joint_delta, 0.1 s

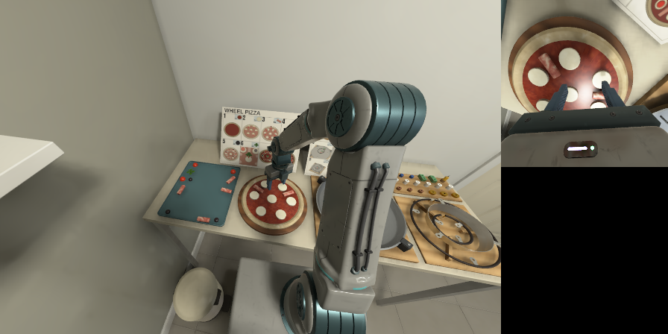R joints -2 24 15 118 -9 40 -12, 480 107 71, -1 0 -100, 56 -83 -1, 65. Torso joints 541. Base. Head 8 46. Camera 3 161 673, 68 9 -72, 13 -99 0

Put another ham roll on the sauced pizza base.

R447530514449485525521500 B500500500
